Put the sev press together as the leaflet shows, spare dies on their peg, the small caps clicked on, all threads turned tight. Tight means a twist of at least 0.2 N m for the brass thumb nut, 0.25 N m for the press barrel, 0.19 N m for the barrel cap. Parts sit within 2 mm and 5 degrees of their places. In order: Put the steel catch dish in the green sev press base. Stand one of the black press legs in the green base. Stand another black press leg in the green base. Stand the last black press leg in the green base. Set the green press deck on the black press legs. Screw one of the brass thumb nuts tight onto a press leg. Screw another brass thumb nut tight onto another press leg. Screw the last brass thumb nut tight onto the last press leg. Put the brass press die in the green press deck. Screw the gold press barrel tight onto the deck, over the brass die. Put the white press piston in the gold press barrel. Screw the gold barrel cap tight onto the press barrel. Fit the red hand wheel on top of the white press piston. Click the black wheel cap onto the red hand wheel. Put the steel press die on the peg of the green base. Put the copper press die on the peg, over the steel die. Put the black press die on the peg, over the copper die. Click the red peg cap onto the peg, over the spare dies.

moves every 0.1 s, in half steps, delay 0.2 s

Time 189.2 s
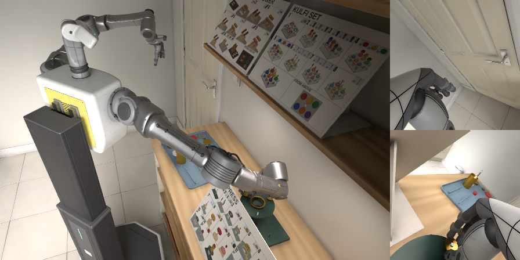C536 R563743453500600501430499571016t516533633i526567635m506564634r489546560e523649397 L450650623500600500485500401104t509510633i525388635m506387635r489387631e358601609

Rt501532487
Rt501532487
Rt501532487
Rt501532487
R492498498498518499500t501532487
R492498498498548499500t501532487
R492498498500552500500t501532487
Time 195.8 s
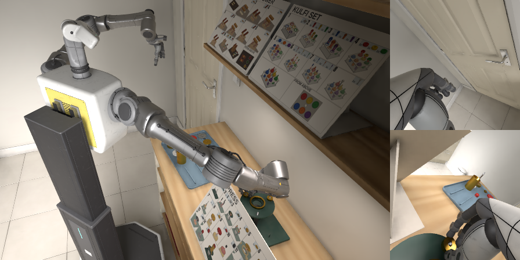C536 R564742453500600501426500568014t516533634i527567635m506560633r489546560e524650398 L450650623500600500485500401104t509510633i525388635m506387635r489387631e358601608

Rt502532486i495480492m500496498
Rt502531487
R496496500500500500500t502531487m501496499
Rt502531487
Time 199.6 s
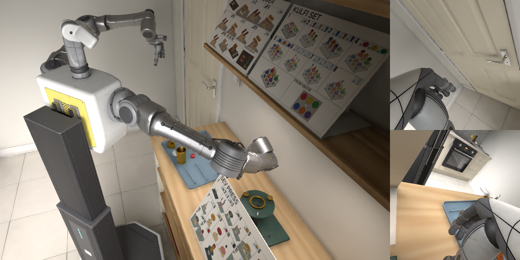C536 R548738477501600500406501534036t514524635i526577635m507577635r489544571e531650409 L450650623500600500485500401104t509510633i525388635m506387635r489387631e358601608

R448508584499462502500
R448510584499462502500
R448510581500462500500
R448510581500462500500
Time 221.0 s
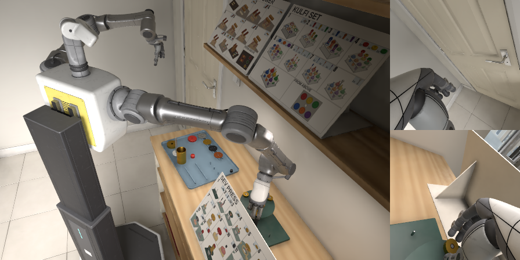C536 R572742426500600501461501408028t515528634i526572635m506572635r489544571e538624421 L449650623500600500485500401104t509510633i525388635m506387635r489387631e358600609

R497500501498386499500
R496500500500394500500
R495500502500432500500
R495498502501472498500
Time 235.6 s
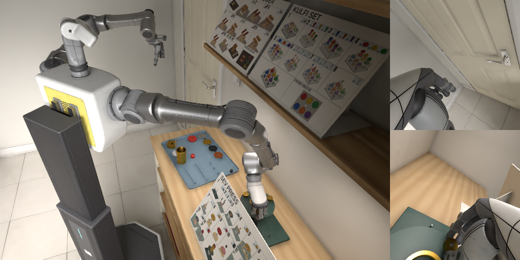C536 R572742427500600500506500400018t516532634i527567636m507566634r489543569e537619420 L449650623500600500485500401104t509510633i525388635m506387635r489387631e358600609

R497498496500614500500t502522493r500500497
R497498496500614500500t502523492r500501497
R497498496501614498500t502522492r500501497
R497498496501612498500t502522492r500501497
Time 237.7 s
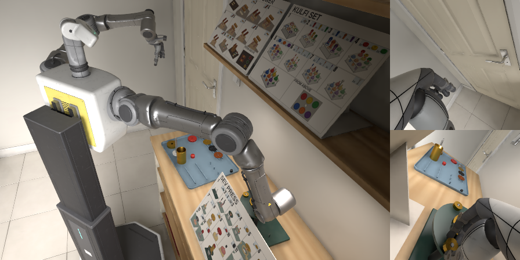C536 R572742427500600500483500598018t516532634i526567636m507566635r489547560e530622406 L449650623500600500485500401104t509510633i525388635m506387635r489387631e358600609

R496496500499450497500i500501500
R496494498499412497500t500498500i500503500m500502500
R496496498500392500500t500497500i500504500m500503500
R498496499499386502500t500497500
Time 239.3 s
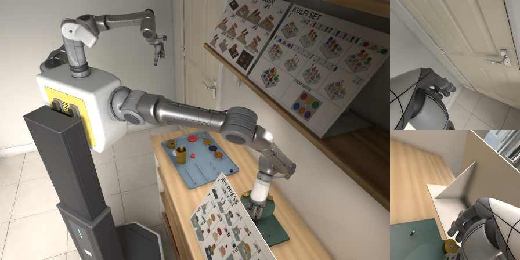C536 R572742426500600500461500408028t515528634i526573636m507572635r489543571e538624421 L449650623500600500485500401104t509510633i525388635m506387635r489387631e358600609

R497500501500386500500
R497500501501394498500
R495500502501430498500
hold
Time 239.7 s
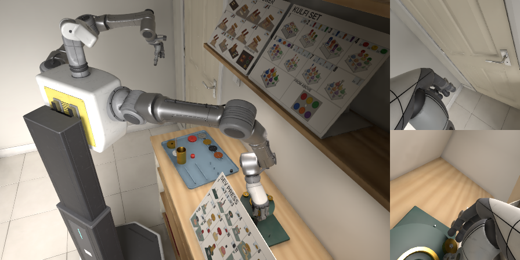C536 R572742426499600500539500408028t515528634i526573636m507572635r489543571e536617418 L449650623500600500485500401104t509510633i525388635m506387635r489387631e358600609

hold
hold
hold
R496496498500502500500t500502500i499496500m500499501
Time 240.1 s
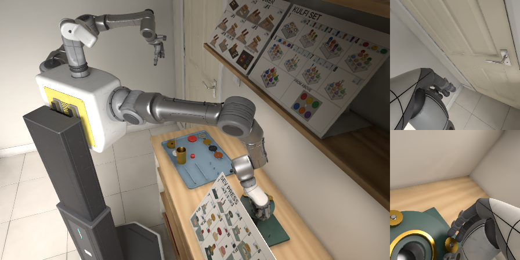C536 R572742426500600500565500424028t515528634i526573636m507572635r489543571e534614416 L449650623500600500485500401104t509510633i525388635m506387635r489387631e358600609

R496496498t501506500i499493500m500496501
R496496498500504500500i500493499m500495500
R498498499500506500500t501505500i500493500m500494500
R498498499500506500500t500500499i500498499m500494499
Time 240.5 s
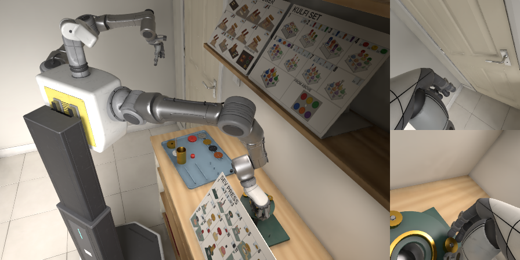C536 R572742426500600500564500423023t515530634i525570636m507571636r489543571e534614416 L449650623500600500485500401104t509510633i525388635m506387635r489387631e358600609

R497498501500510500500m500494499
R497498501500542500500t501510498i499493498m500497499
R497498501498578499500t503523493i498487496m499492496r500500498
R497498501498598499500t504535487i497481494m499486493r500500497
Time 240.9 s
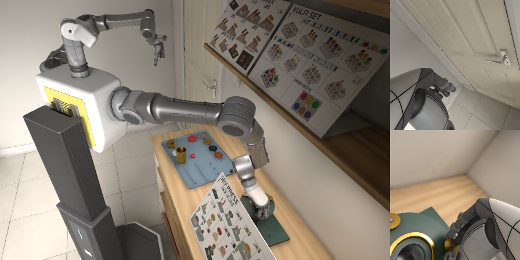C536 R572742426500600500560500420020t515530634i526568636m507565636r489543571e535614416 L449650623500600500485500401104t509510633i525388635m506387635r489387631e358600609

R498498499500600500500t505538484i496481493m499485492r500500497
R498498499500602500500t504537485r500500497
R499498497500602500500t504536485r500500497e509538516
R499498497500602500500t504536484i497480492r500500497
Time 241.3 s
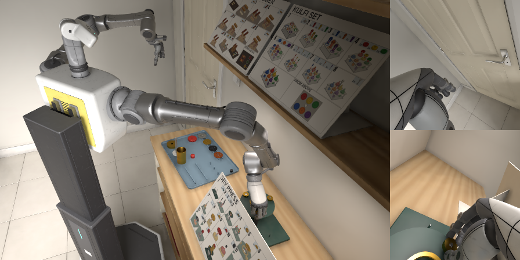C536 R572742426500600500503500400016t516533634i526566636m506564635r489544568e537621419 L449650623500600500485500401104t509510633i525388635m506387635r489387631e358600609

R499498497501602498500t504536484r500501497
R497498496501602498500t504536484r500501497
R498498495500602500500t504536485r500501497
R498498495502600501500t504536484
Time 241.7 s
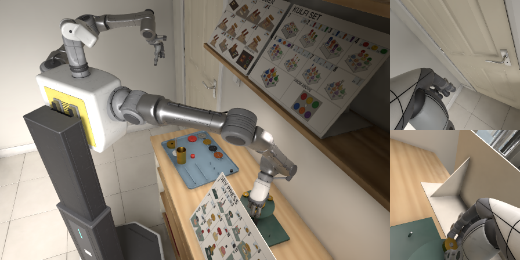C536 R572742427500600500437500423016t516533634i525567636m506564635r489544564e538628421 L449650623500600500485500401104t509510633i525388635m506387635r489387631e358600609

R497498494501600498500t504536484r500501498
R497498494501592498500t503536484
R497498494500586500500t503536484r500502499
R496498495500580500500t503536484
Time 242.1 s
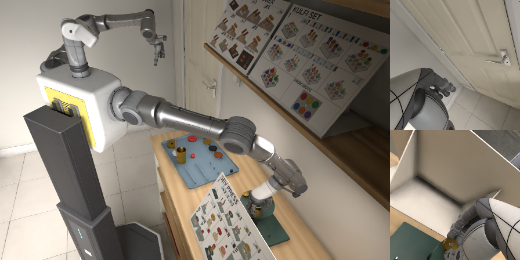C536 R572742427500600500401500483016t516533634i525566636m506564635r489545561e537635419 L449650623500600500485500401104t509510633i525388635m506387635r489387631e358600609

R494498494501580498500t503536484
R494498494501580498500t503536484
R495496493500576500500t503536485
R493496492500550500500t503537484
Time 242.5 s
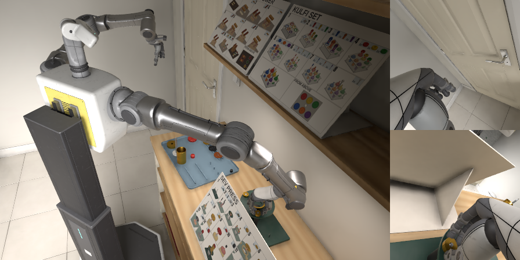C536 R572742427500600500408500539016t516533634i525566636m506564635r489547560e535635413 L449650623500600500485500401104t509510633i525388635m506387635r489387631e358600609

R491498491500522500500t503536484m500490495
Rt503536484
Rt503536484i496479492
Rt503536484
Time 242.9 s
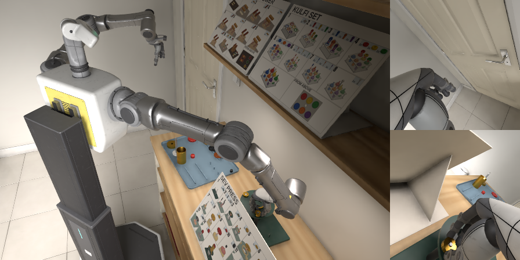C536 R573742427500600500427500568015t516533634i526567636m506562634r489547560e533632409 L449650623500600500485500401104t509510633i525388635m506387635r489387631e358600609

Rt503536484
R495496497500500500500t503536485
Rt502536485
Rt502536485m500491496
Rt502535484i495478491
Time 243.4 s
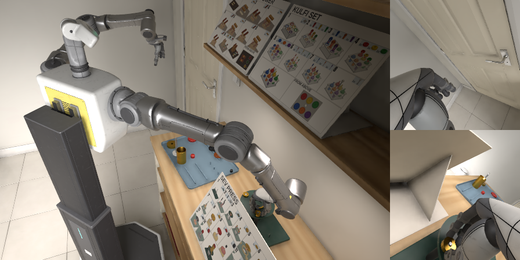C536 R573742428500600501426499568014t516533634i527567636m506561633r489547560e533633409 L450650623500600500485500401104t509510633i525388635m506387635r489387631e358600609

R496496500500500500500t502535484
Rt502535485
Rt502535485
Rt502535485
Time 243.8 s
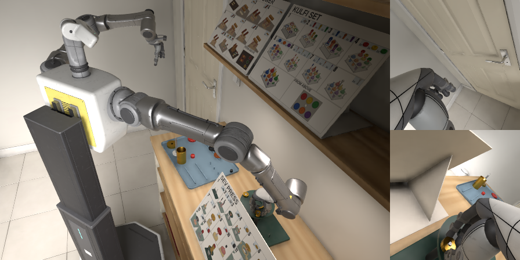C536 R573742428500600501426499567014t516534634i528567636m507561634r489547560e533633410 L449650623500600500485500401104t509510633i525388635m506387635r489387631e358600609

R496496500500500500500t502535484
Rt502535484
Rt502535485
Rt502535485i494477491m499492497
Rt502535485
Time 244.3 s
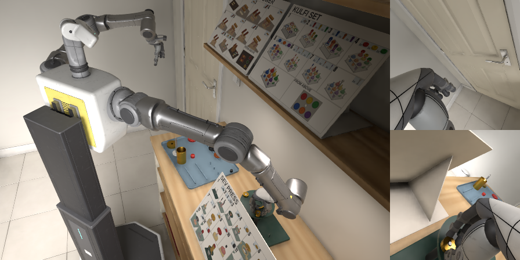C536 R573742428499600501425499566014t516534634i527567636m507561634r489547560e533634410 L449650623500600500485500401104t509510633i525388635m506387635r489387631e358600609

Rt501521493i497487496m500496498
Rt500502500i501498500m501500500
Rt500499500i501500500m501501500
Ri500501500m500501500
Rt500500499m500502499
Ri500501499
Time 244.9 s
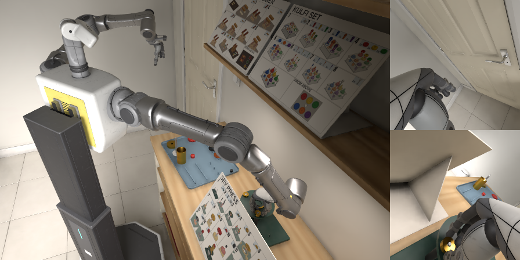C536 R573742428500600501426499567017t515531635i528569637m507561634r489547560e533634410 L449650623500600500485500401104t509510633i525388635m506387635r489387631e358600609

Rt500497499i500504499m500505500
Rt499496500i499506499m500508502r500498505
Ri498504500m500508502r500497507
Rt500499500i498501500m500506501r500497507
Rt500501500i499499500r500499506
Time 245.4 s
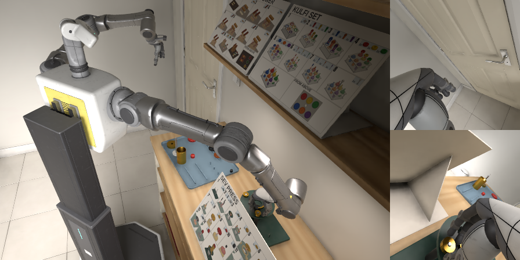C536 R573742428500600501426499567027t515528634i527574636m507568634r489546563e533633410 L449650623500600500485500401104t509510633i525388635m506387635r489387631e358600609

hold
Ri500499500m500502501
Rr500500501
hold
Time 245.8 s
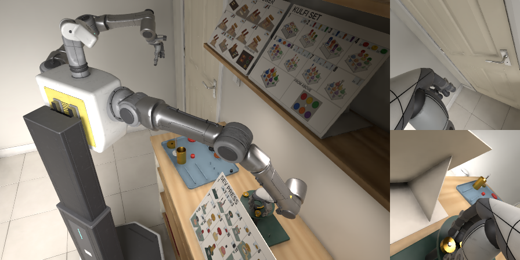C536 R573742428500600501426499567028t515528634i526573636m507572635r489544571e533633410 L449650623500600500485500401104t509510633i525388635m506387635r489387631e358600609

R495498497500502500500m500502501
R492494494498506499500
R489486492496506498500
R492472494498504499500m500499500
R495468497
hold
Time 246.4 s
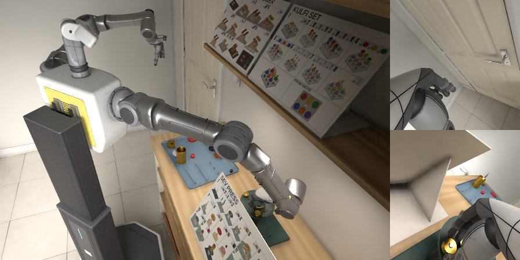C536 R572741427500600500428500569029t515528634i526573636m507574636r489544571e533631409 L449650623500600500485500401104t509510633i525388635m506387635r489387631e358600609

R498492499
hold
hold
Ri500501500m500500499
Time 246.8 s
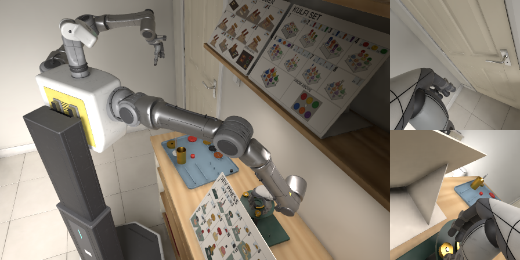C536 R572737427500600500428500570028t515528634i526573636m507573636r489544571e532627409 L449650623500600500485500401104t509510633i525388635m506387635r489387631e358600609

Rt499493502i499510502m499494496
Rt497479502i497524502m498480477
Rt495470500i495532500m499477461
Rt496471498i493527497m502485457
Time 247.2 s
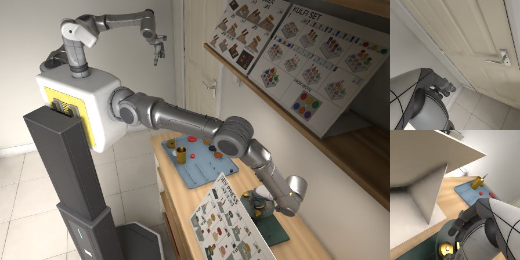C536 R572737427500600500428500570030t515527635i526576636m507571634r489544571e532627409 L449650623500600500485500401104t509510633i525388635m506387635r489387631e358600609

Rt497480497i493516496m501496472
Rm500498488
Ri498502499m500499493
hold
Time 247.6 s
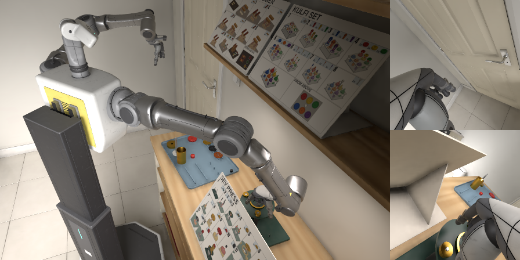C536 R572737427500600500428500570069t509493634i518610635m506548587r489544571e532627409 L449650623500600500485500401104t509510633i525388635m506387635r489387631e358600609

R494492508500494500500t501505501i500497501
R488480523500482500500t501509501i500494501
R480476550500464500500t502511501i500491501
R472488578500446500500t502511500i500490500
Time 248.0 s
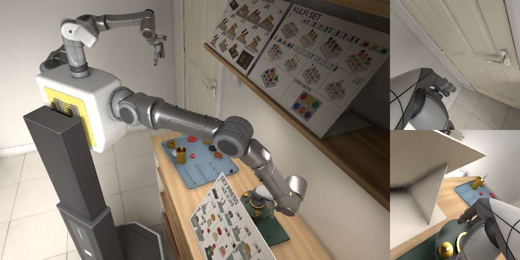C536 R572737427500600500427500569072t509491633i516612634m506547580r489544571e532627409 L449650623500600500485500401104t509510633i525388635m506387635r489387631e358600609

R466502597500432500500t502510500i500490500
R462512605500426500500t502510500i500490500
R463514607500424500500t501504500i500490500
R462518609500424500500t501503500i500495500
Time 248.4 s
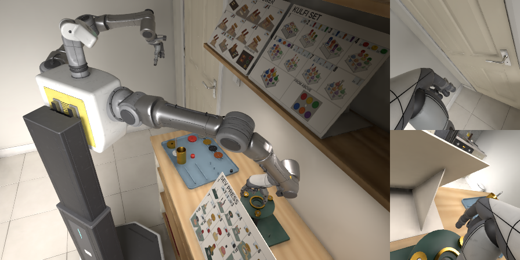C536 R567735441500600500408500540052t511505634i516599635m506547580r489544571e535626414 L449650623500600500485500401104t509510633i525388635m506387635r489387631e358600609

R463516607498426499500t501503500i500496500
R461516606498426499500
R460516608500424500500t500506500i501492500m500500499
R460516608499424502500t500498500i500499500m500499500
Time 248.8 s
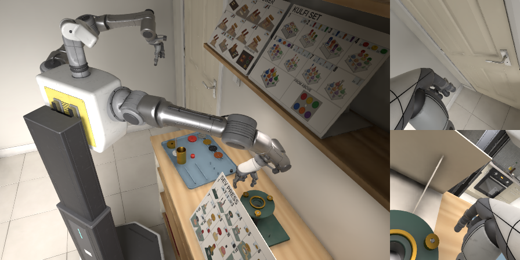C536 R560739463501600501401501487041t512511634i516590635m506547580r489544571e539634424 L449650623500600500485500401104t509510633i525388635m506387635r489387631e358600609

R462516609498424499500t500499500i500499500
R462518609498424499500t500499500i500504500m500500501
R460516608500424500500i500502500
R460516608500424500500
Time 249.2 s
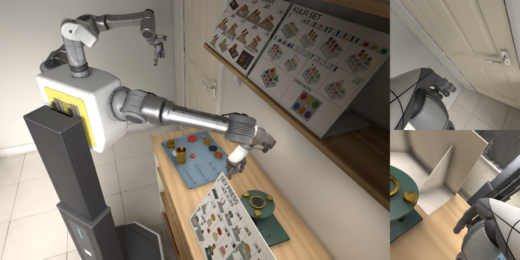C536 R553743485500600501421501438038t512512634i517586636m506547580r489544571e543643441 L449650623500600500485500401104t509510633i525388635m506387635r489387631e358600609

R460516608501426498500e494528617
R460518608499426497500
R460516608499424497500
R461516606501424498500
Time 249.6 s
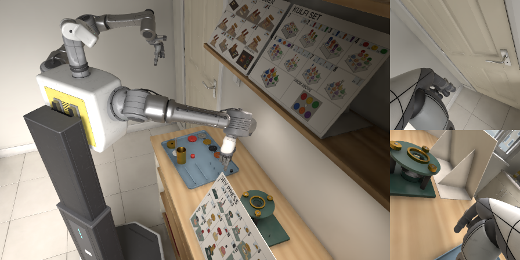C536 R546747507499600502463501407038t512513634i517588636m506547581r489544571e543650463 L449650623500600500485500401104t509510633i525388635m506387635r489387631e358600608

R461516606501424498500
R461518606501424498500
R460518608500424500500
R460516608500424500500
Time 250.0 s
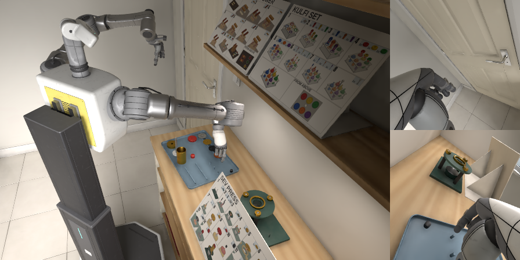C536 R539750529499600501516502401038t512513634i517588636m506547581r489544571e539653484 L449650623500600500485500401104t509510633i525388635m506387635r489387631e358600608

R461516606501424498500
R461516606503424499500
R462516605503426499500
R462516605503426499500
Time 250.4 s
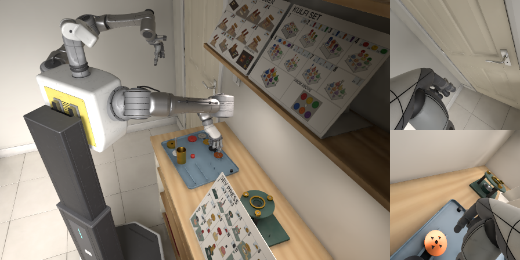C536 R532754551498600500564501423038t512513634i517588636m506547581r489544571e531655502 L449650623500600500485500401104t509510633i525388635m506387635r489387631e358600608

R465514595503432499500
R472512573501446498500
R480508550503462499500
R490504522
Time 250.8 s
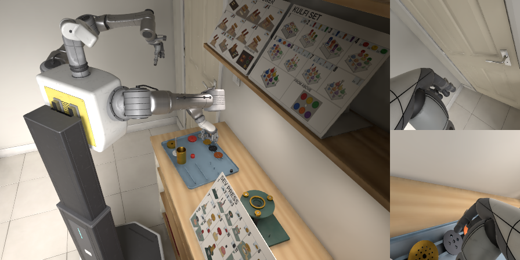C536 R525758572498600499593502465038t512513634i517588636m506547581r489544571e523656515 L449650623500600500485500401104t509510633i525388635m506387635r489387631e358600608

hold
hold
R497498496500500500500
hold
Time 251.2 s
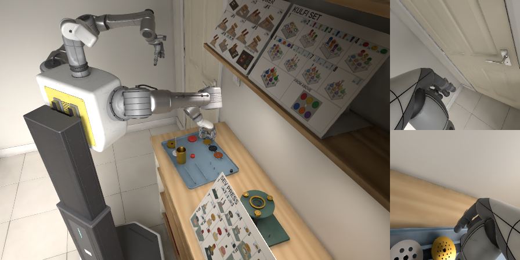C536 R522759579498600500598502481038t512513634i517588636m506547581r489544571e520656519 L449650623500600500485500401104t509510633i525388635m506387635r489387631e358600608

R498506499501504498500
R498524499502510496500
R496538498500512496500
R497538496499508497500
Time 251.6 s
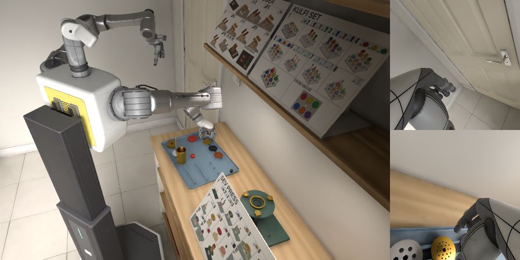C536 R522760579498600500598502480038t512513634i517588636m506547581r489544571e520656519 L449650623500600500485500401104t509510633i525388635m506387635r489387631e358600608

R499526497
R499510497
hold
Ri500501500
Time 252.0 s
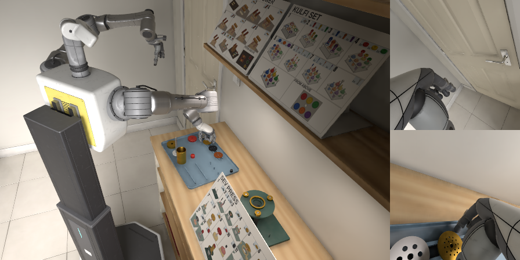C536 R522767579500600499597500474038t512513634i516588635m506547581r489544571e516662521 L449650623500600500485500401104t509510633i525388635m506387635r489387631e358600608

hold
Re496514495
Re500530484
Re501544473
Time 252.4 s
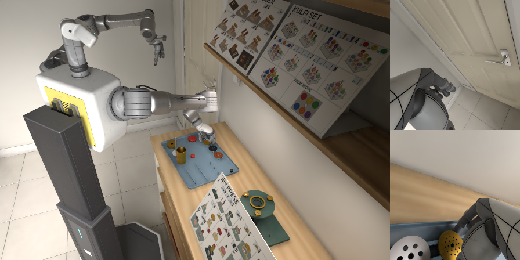C536 R522767579500600500597500474038t512513634i516588635m506547581r489544571e516662521 L449650623500600500485500401104t509510633i525388635m506387635r489387631e358600608

Re498550470
Rt500501500i500497500m500500499e494552469
Rt500506500i500492500m500500497r500500498e491552470
Rt501510499i501488499m500500496r500500497e487554470
